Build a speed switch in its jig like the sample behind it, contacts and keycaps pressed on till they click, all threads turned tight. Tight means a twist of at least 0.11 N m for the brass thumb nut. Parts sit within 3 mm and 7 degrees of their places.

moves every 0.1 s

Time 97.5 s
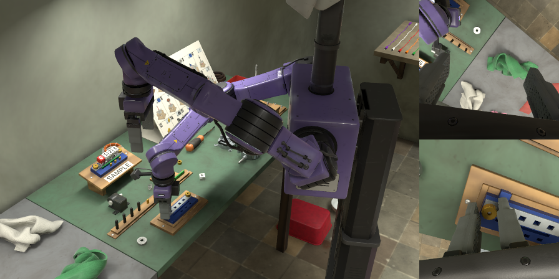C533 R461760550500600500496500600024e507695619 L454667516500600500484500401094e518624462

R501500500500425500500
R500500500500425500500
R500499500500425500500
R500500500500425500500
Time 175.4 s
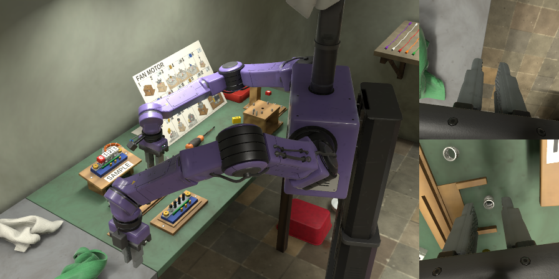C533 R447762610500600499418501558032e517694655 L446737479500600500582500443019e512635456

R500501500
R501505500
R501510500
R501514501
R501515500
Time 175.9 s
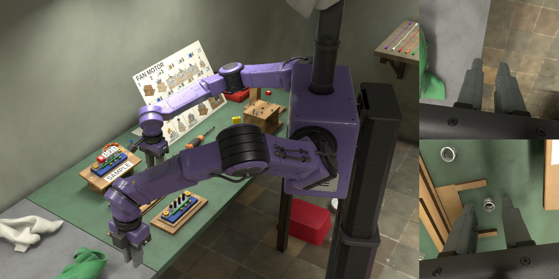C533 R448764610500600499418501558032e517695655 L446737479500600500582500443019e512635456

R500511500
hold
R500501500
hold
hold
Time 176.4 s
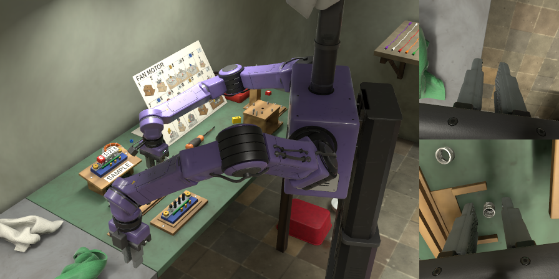C533 R448767610500600500418501558032e517696654 L446737479500600500582500443019e512635456

R500500500501499500468
hold
hold
R500500500500500500500
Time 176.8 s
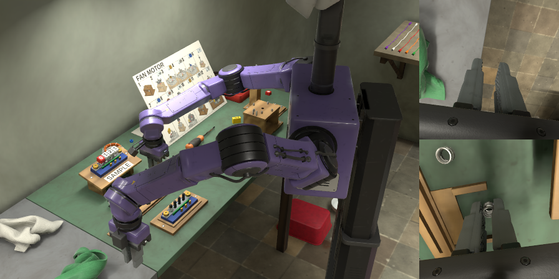C533 R448767610500600500418500557014e517696654 L446737479500600500582500443019e512635456

R500499500
R500493500
R500485500
R502471496
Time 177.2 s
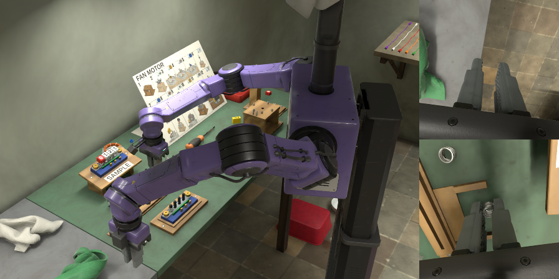C533 R448765610500600500418500557014e517695654 L446737479500600500582500443019e512635456

R505459490
R511451474
R517452457e492482494
R524461439e488490483
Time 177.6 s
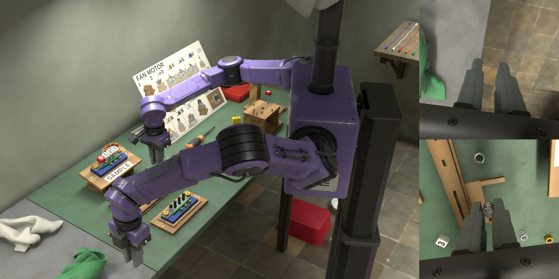C533 R450750603500600500418500557014e516688655 L446737479500600500582500443019e512635456

R527471430
R529481426
R528488428
R525494439
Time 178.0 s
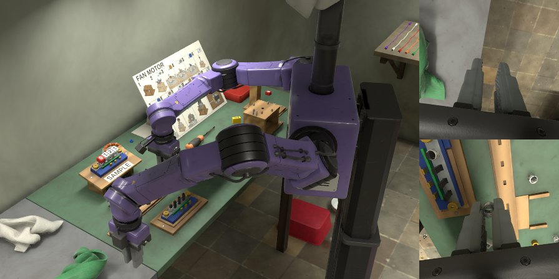C533 R460742579500600501418500557014e510687646 L446737479500600500582500443019e512635456

R520497451
R514499466
R510501475
R508506479
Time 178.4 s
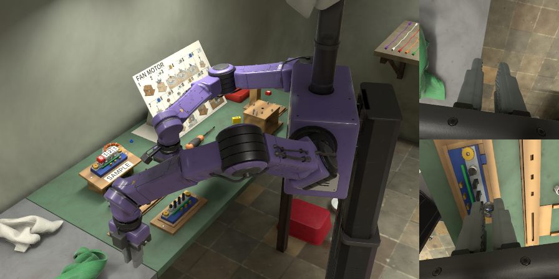C533 R466742564500600500418500557014e508687637 L446737479500600500582500443019e512635456

R508511479
R507516485
R504517492
R501513498
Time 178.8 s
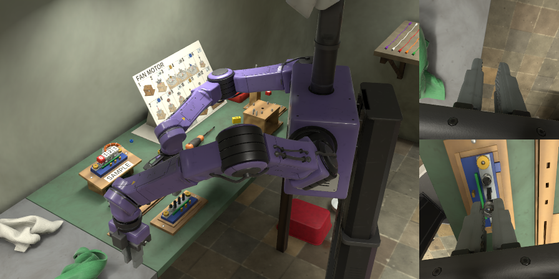C533 R468747559500600500418500557014e507690633 L446737479500600500582500443019e512635456

hold
hold
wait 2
R500505500500500501500
R500512500
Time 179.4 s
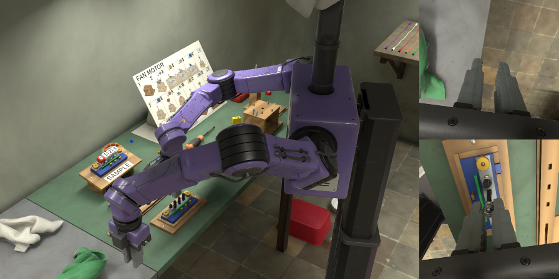C533 R468748559500600500418500557014e507691633 L446737479500600500582500443019e512635456

R500522500
R500527500
R501527500
R500522501e504515498
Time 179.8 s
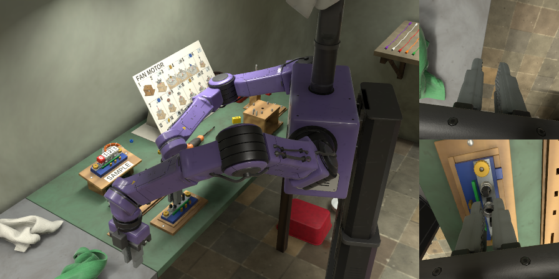C533 R468756559500600500418500557014e508695632 L446737479500600500582500443019e512635456

R501514501
hold
R500502500
hold
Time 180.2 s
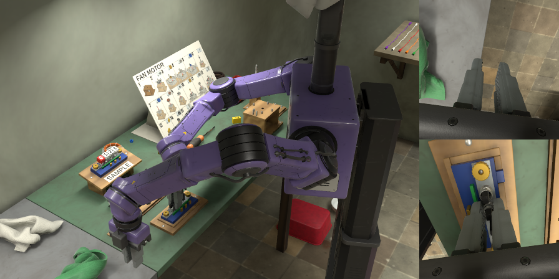C533 R468760559500600500418500557014e509697632 L447737479500600500582500443019e512635456

hold
hold
R500501500500500500510
R500500500500500500508
hold
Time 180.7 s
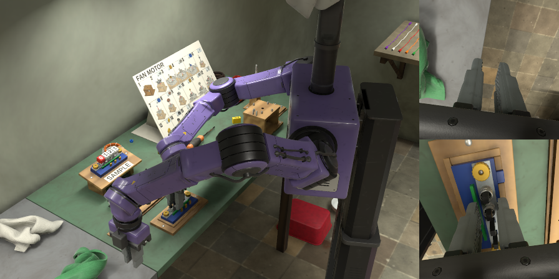C533 R468760559500600500418500557022e509697632 L446737479500600500582500443019e512635456

hold
R500498500
R500493500
R500486501
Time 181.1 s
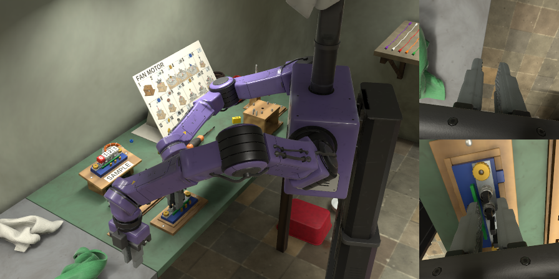C533 R468759559500600500418500557022e509697632 L446737479500600500582500443019e512635456

R499475507
R498468515
R495470533
R492479551
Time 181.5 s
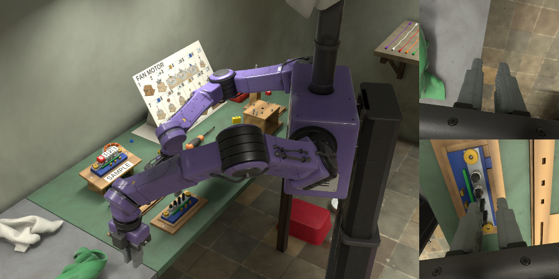C533 R467749566499600500418499557022e509692637 L446737479500600500582500443019e512635456

R489489568
R488496578
R487499583e526496551
R487500584500500500510
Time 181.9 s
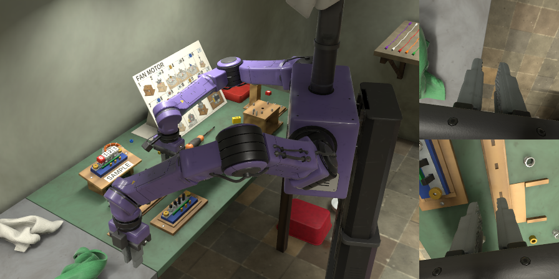C533 R462747592499600500418500557022e515689654 L446737479500600500582500443019e512635456

R487500584
R487501583
R487506581
R488514575
